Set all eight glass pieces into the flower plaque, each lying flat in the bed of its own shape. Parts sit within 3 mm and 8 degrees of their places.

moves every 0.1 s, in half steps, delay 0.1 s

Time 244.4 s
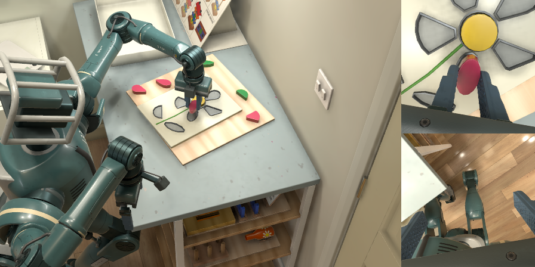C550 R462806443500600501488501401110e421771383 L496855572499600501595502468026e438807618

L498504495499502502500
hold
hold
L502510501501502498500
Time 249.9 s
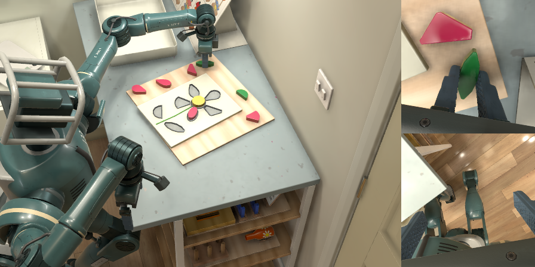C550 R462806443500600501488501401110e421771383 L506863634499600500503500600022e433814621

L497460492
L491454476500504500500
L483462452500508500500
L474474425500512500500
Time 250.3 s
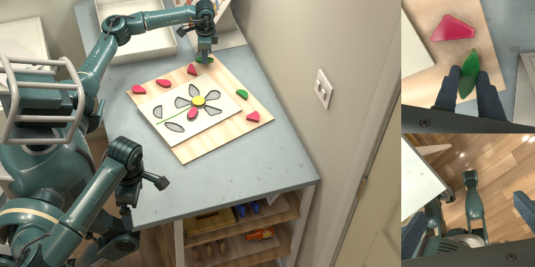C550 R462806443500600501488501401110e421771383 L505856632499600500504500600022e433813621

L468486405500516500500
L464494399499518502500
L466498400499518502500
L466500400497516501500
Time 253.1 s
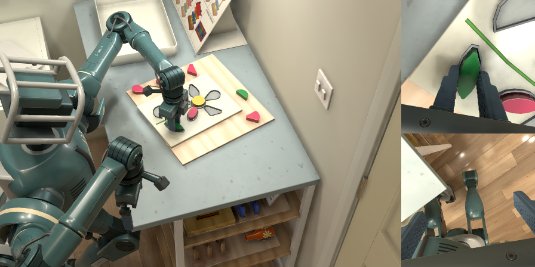C550 R462806443500600501488501401110e421771383 L482860557499600500547500589028e438807618

hold
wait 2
L500486500
L499470502
L491462514
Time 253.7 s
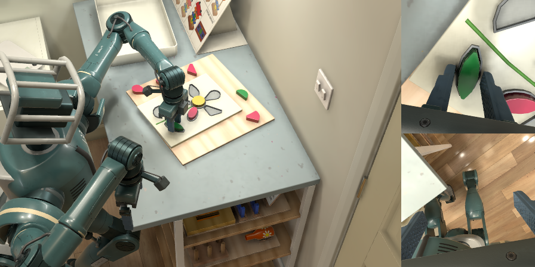C550 R462806443500600501488501401110e421771383 L482859557499600500546500589033e438807618

L480464528500498500523
L461472550500496500500
L448482568500494500500
L440492580500494500500
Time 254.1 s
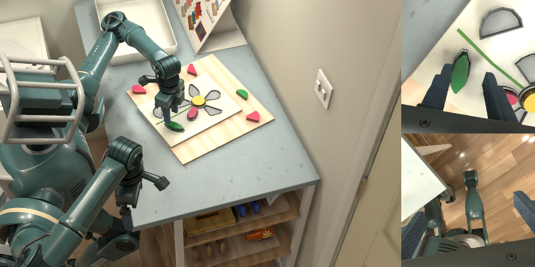C550 R462806443500600501488501401110e421771383 L477852562499600500545500589044e432810621

L441500578502494501500
L453502562501496503500
L468502544
L474500536500498500500e459524503
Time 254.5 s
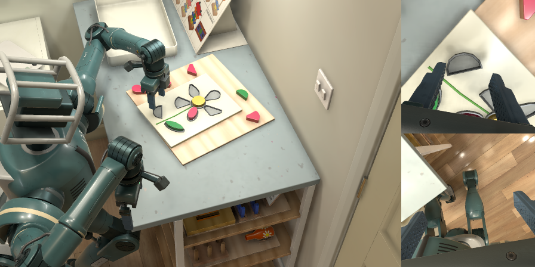C550 R462806443500600501488501401110e421771383 L466851577499600500542501591056e417826625

L472500535500496500500e450508503
L466502544502496501500e435502502
L456502561502496501500e410502497
L449504571502494501500e396500490
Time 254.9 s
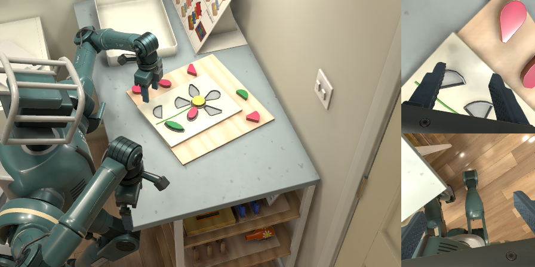C550 R462806443500600501488501401110e421771383 L459852587499600500540501592056e401829626

L447506570500494500500e398496482
L458508555500496500500e416496482
L473510538e442498486
L486510520e471494491
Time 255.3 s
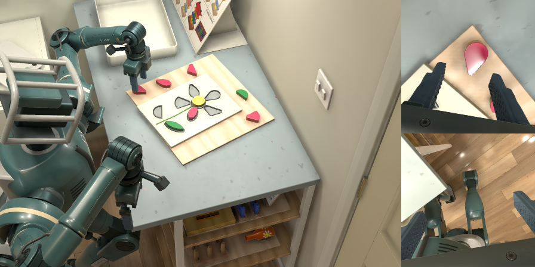C550 R462806443500600501488501401110e421771383 L449853599499600500536501593056e386829623

L494506508
L499502502500498500500
L500500500
hold
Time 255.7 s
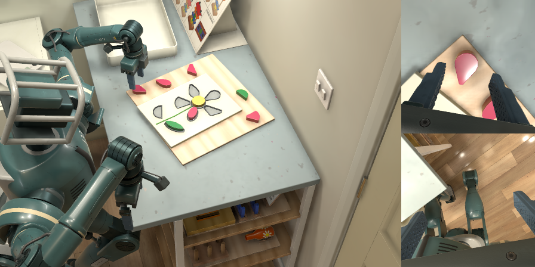C550 R462806443500600501488501401110e421771383 L448854602499600500536501593056e382828622

L499506497500502500500
L499522497502504501500e487484496
L497534496502504501500e475476492
L499534497e477472493
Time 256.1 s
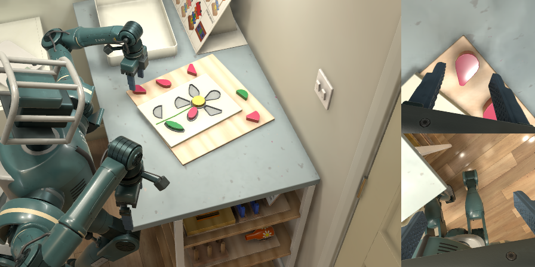C550 R462806443500600501488501401110e421771383 L447856601499600500537500593056e381827621

L501528498e481474493
L500522500e485482495
L500514500500500500460e493486497
L500506500500500500460
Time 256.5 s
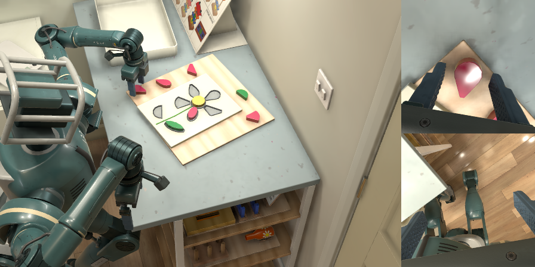C550 R462806443500600501488501401110e421771383 L447862601498600501537500593056e377822620

L500502500500500500460
L500500500500500500460
L500500500500500500465
hold
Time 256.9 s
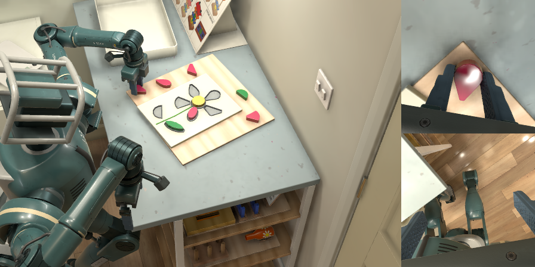C550 R462806443500600501488501401110e421771383 L447863601498600501537500593033e377821619

L500492500
L500476500e497490501
L507462499500506500500
L521456497500520500500
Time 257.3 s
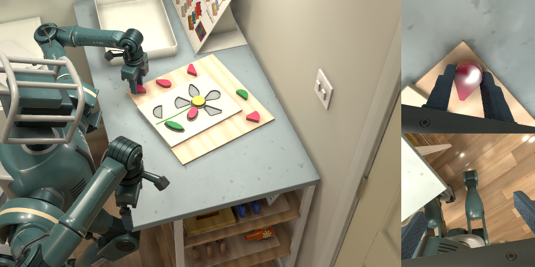C550 R462806443500600501488501401110e421771383 L447861601499600501538500593033e377820620

L546460496500542500500
L574472493500568500500
L594484489500586500500
L601494488500594500500
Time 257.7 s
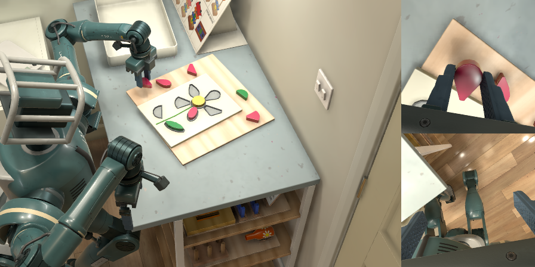C550 R462806443500600501488501401110e421771383 L456853600499600501562500578033e389819624

L601498488500594500500
L603500489499594497500
L603500489499594497500
L603500489501594498500
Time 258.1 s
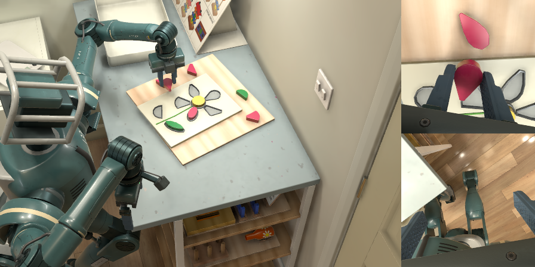C550 R462806443500600501488501401110e421771383 L477852598498600500597502523033e413821626

L603500489501594498500
Re498500499 L601502488501594498500e595506472
L597504491501590498500
L588504493501580498500
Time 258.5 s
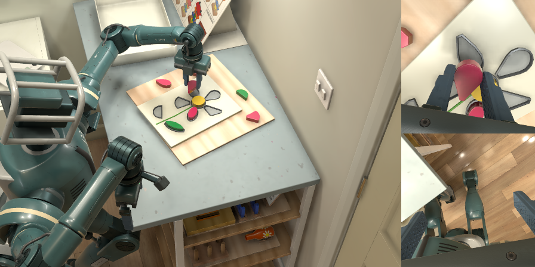C550 R462806443500600501488501401110e421771383 L498852595498600500590502457033e434823621

L570508493500566500500
L547510494501546498500
L528508498501526498500
L511504501
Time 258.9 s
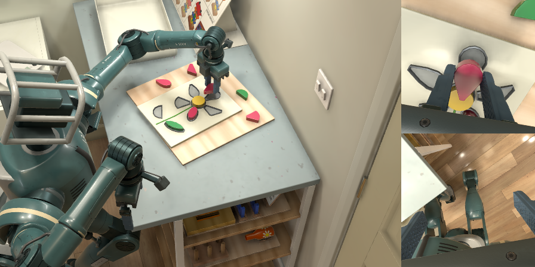C550 R462806443500600501488501401110e421771383 L513854594498600500561502420033e447824615

hold
hold
hold
hold
L499512502
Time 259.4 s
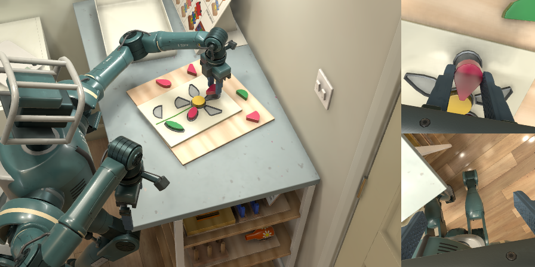C550 R462806443500600501488501401110e421771383 L514855594499600501557501418033e448824615

L497524501501498498500
L497528501
L500520500
L500514500
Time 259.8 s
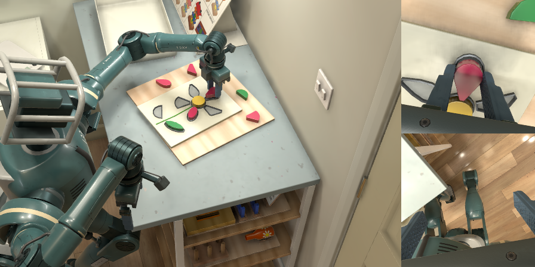C550 R462806443500600501488501401110e421771383 L514859594500600501558501419033e446825616

L500510500
L500506500
L500504500500500500512
hold
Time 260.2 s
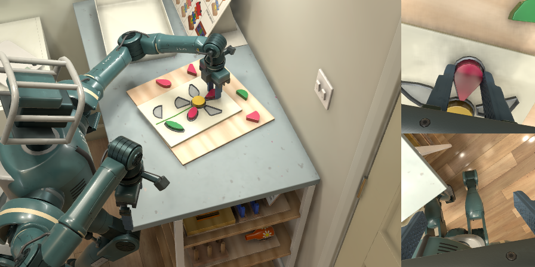C550 R462806443500600501488501401110e421771383 L514861594500600501558501419038e446826616

hold
hold
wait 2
L500484500
L503470499
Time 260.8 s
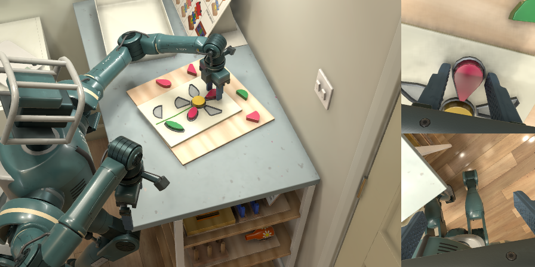C550 R462806443500600501488501401110e421771383 L514860594499600501558501419045e446825616

L516460490500506500500
L534462476500516500522
Re500500500 L561470456500528500500e565482456
Re502500501 L584482440500536500500e579472436
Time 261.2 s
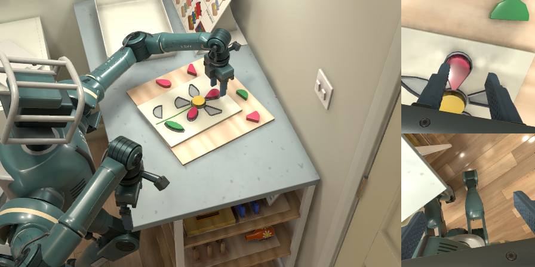C550 R462806443500600501488501401110e421771383 L521853589499600501549501413055e454823611

L599494432500542500500e590472419
L599500432500542500500
L589506438501538498500
L577508446501534498500
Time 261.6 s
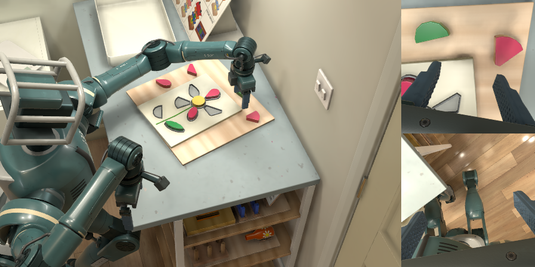C550 R462806443500600501488501401110e421772384 L540852576499600500522501402067e471818593

L556512462501524498500
L535510477501514498500
L515508492501506498500
L505504498
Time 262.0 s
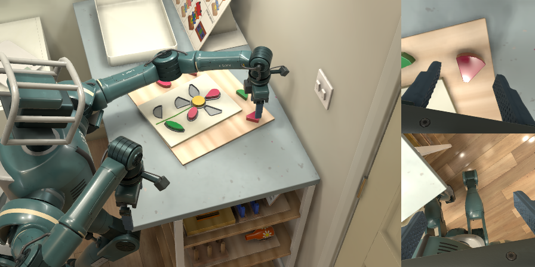C550 R462806443500600501488501401110e421772384 L549854570499600501510501400067e477817582

hold
hold
L503518499500498500500
L505536498499496502500
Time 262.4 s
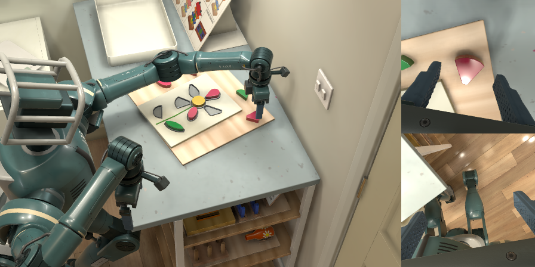C550 R462806443500600501488501401110e421772384 L549854570500600501510501400067e477817582

L504542497499496502500
L501534498
L500524500
L499516502500500500460
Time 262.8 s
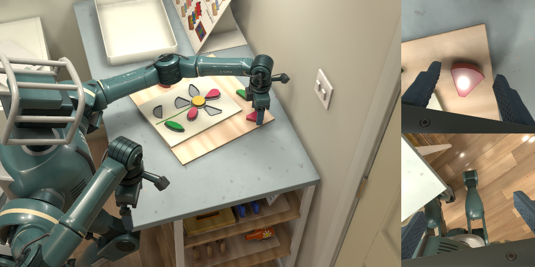C550 R462806443500600501488501401110e421772384 L549862570499600501512501401067e477820582

L500508500500500500460
L500502500500500500460
L500500500498500499460
L500500500500500500460
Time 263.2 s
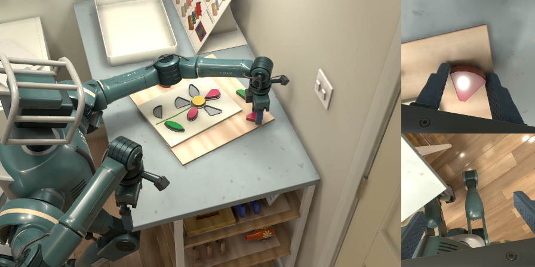C550 R462806443500600501488501401110e421772384 L549863570499600501512501401045e477821583

L500500500500500500490
L500498500500500500490
L500484500500500500490
L498466499500498500500
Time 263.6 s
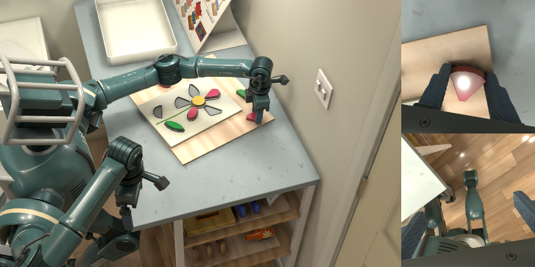C550 R462806443500600501488501401110e421772384 L549863570499600500512500401043e477821583

L490456502500486500500
L477456507500470500500
L459468512500446500500
L442480515500424500500
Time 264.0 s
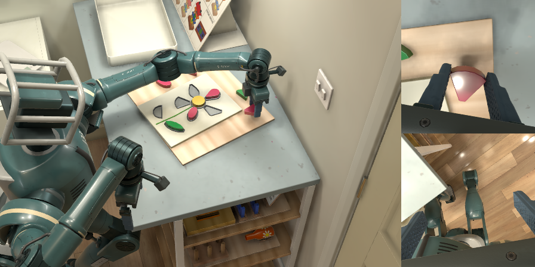C550 R462806443500600501488501401110e421772384 L546855571499600501526501404043e476818585

L432492517499412502500
L431498516497410501500e448502568
L431500514497412501500
L431500516499412502500
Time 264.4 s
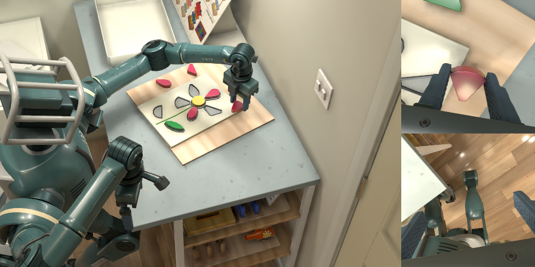C550 R462806443500600501488501401110e421772384 L533853574500600501577500436043e467819598

L432502517499410502500
L434500517499410502500
L432500517499410502500
L432500517499410502500
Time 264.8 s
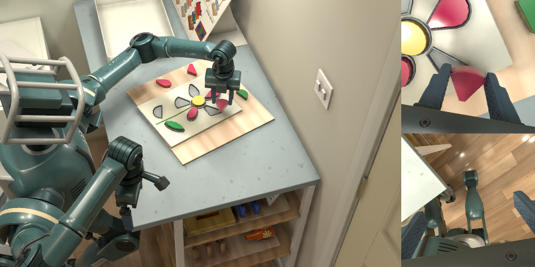C550 R462806443500600501488501401110e421771383 L517853577500600501600500502043e454821610

L432500517499410502500
L433500515499410502500
L433500515500410500500
L433502515500410500500
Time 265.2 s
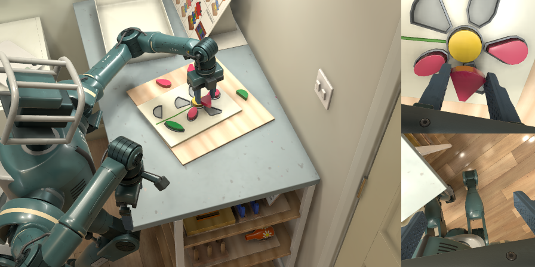C550 R462806443500600501488501401110e421771383 L505853580499600500583500555043e446822616

L433502515499410502500
L435504516499412502500
L439506515499420502500
L447508513500430500500
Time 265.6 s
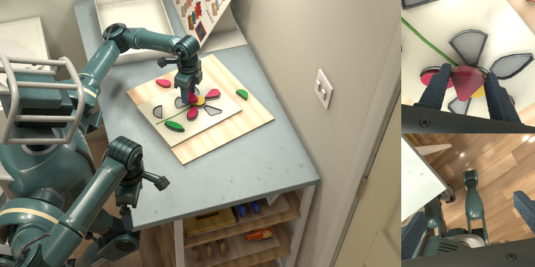C550 R462806443500600501488501401110e421771383 L491853583499600501535500594043e433822622

L463510509500450500500
L478510505500468500500
L490506502
hold
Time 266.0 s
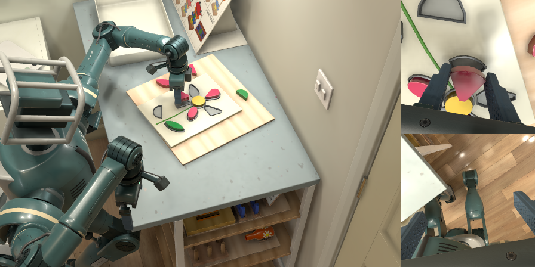C550 R462806443500600501488501401110e421771383 L484855585500600501503499600043e425822624

hold
hold
L501510498499498502500
L501518498
L501520498
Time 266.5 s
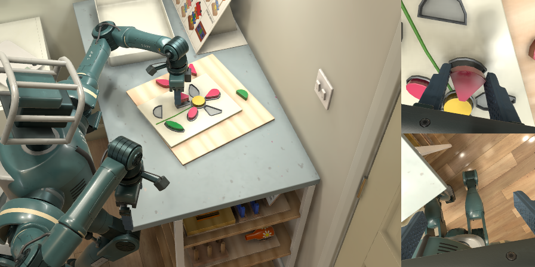C550 R462806443500600501488501401110e421771383 L484856585499600500502500600043e424822624

L500518500
L500514500
L500510500
L500506500
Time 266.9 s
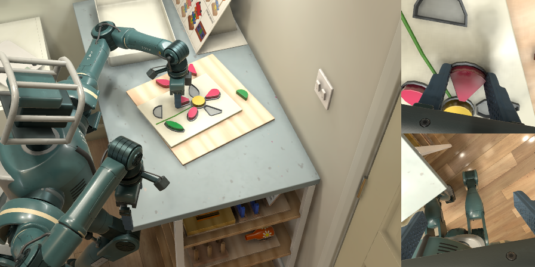C550 R462806443500600501488501401110e421771383 L484860585499600500502500600043e423822624

L500504500500500500512
hold
hold
hold
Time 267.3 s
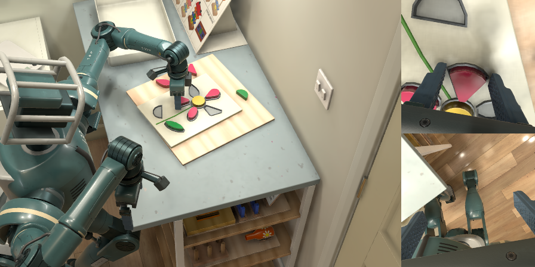C550 R462806443500600501488501401110e421771383 L484861585499600500502500600055e423822624

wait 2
L500484500
L499470502500502500500
L493462514500506500500
L484464534500512500496
